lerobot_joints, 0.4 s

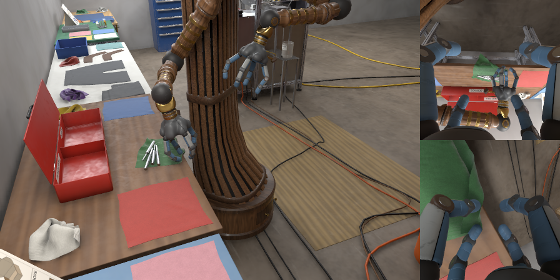R joints -1 -39 68 112 50 -93 -38, 69 -621 876, 22 11 -97, 92 -35 17, 55, tips 0 -37 179, 37 0 179, 0 37 179, -37 0 179. L joints -9 73 -98 117 72 -65 -47, 198 -319 1109, -28 -34 -90, 95 4 -31, 139, tips 0 80 179, 79 0 179, 0 -79 179, -79 0 179. Torso joints 532. Base. Camera 715 -1546 1599, -42 75 -51, 88 47 -3
{"right_j1.pos": -0.7, "right_j2.pos": -39.3, "right_j3.pos": 67.9, "right_j4.pos": 112.5, "right_j5.pos": 50.2, "right_j6.pos": -92.6, "right_j7.pos": -38.0, "right_grip.pos": 28, "right_thumb_x.pos": 0.0, "right_thumb_y.pos": -37.0, "right_thumb_z.pos": 179.0, "right_index_x.pos": 37.0, "right_index_y.pos": 0.2, "right_index_z.pos": 178.6, "right_middle_x.pos": 0.1, "right_middle_y.pos": 37.3, "right_middle_z.pos": 178.6, "right_ring_x.pos": -37.2, "right_ring_y.pos": 0.0, "right_ring_z.pos": 178.5, "left_j1.pos": -9.3, "left_j2.pos": 72.7, "left_j3.pos": -98.1, "left_j4.pos": 116.9, "left_j5.pos": 72.0, "left_j6.pos": -64.7, "left_j7.pos": -47.4, "left_grip.pos": 71, "left_thumb_x.pos": 0.0, "left_thumb_y.pos": 79.5, "left_thumb_z.pos": 178.8, "left_index_x.pos": 79.1, "left_index_y.pos": -0.1, "left_index_z.pos": 179.2, "left_middle_x.pos": -0.1, "left_middle_y.pos": -79.0, "left_middle_z.pos": 179.1, "left_ring_x.pos": -79.3, "left_ring_y.pos": 0.1, "left_ring_z.pos": 179.0, "t1.pos": 532.3, "forward.pos": 0.0, "left.pos": 0.0, "turn_left.pos": 0.0}

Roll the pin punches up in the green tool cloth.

{"right_j1.pos": -1.2, "right_j2.pos": -39.3, "right_j3.pos": 67.2, "right_j4.pos": 113.0, "right_j5.pos": 49.8, "right_j6.pos": -92.8, "right_j7.pos": -38.0, "right_grip.pos": 28, "right_thumb_x.pos": 0.0, "right_thumb_y.pos": -37.2, "right_thumb_z.pos": 179.3, "right_index_x.pos": 37.2, "right_index_y.pos": 0.2, "right_index_z.pos": 179.0, "right_middle_x.pos": 0.1, "right_middle_y.pos": 37.7, "right_middle_z.pos": 178.6, "right_ring_x.pos": -37.5, "right_ring_y.pos": 0.0, "right_ring_z.pos": 178.6, "left_j1.pos": -9.2, "left_j2.pos": 72.7, "left_j3.pos": -98.1, "left_j4.pos": 116.8, "left_j5.pos": 72.0, "left_j6.pos": -64.7, "left_j7.pos": -47.4, "left_grip.pos": 71, "left_thumb_x.pos": 0.0, "left_thumb_y.pos": 79.8, "left_thumb_z.pos": 178.8, "left_index_x.pos": 79.5, "left_index_y.pos": -0.1, "left_index_z.pos": 179.2, "left_middle_x.pos": -0.1, "left_middle_y.pos": -78.6, "left_middle_z.pos": 179.1, "left_ring_x.pos": -79.7, "left_ring_y.pos": 0.0, "left_ring_z.pos": 179.0, "t1.pos": 532.3, "forward.pos": 0.0, "left.pos": 0.1, "turn_left.pos": 0.0}
